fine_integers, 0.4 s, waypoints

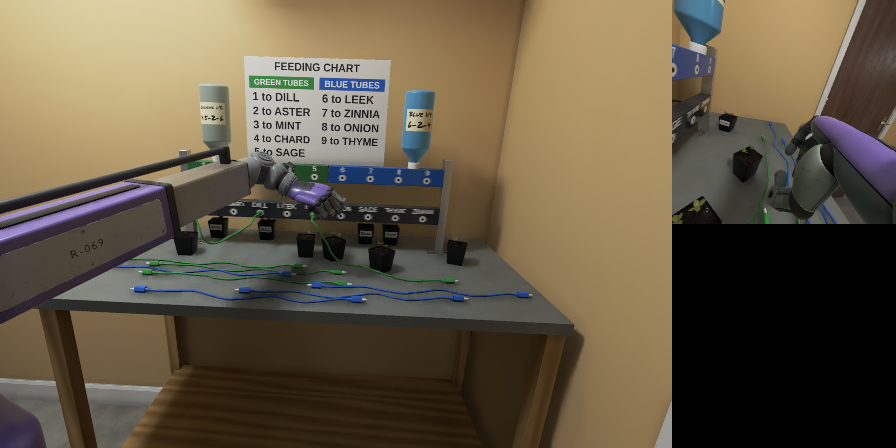R 811 -133 156, 39 -37 -84, -12 -93 35, 9, tips 17 28 104, 18 68 105, 6 36 86, -8 31 78, -18 32 70. Base. Camera -4 -509 402, 87 40 -28, 42 -91 3
81128,-13312,15561,27000,-644,5907,861,1731,2811,10430,1755,6761,10489,638,3583,8642,-833,3145,7828,-1799,3195,7013,0,0,0

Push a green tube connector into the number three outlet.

74870,-26257,15017,27082,-6692,5583,850,1727,2811,10430,1725,6733,10472,635,3588,8630,-876,3147,7761,-1747,3215,7035,8,10,2
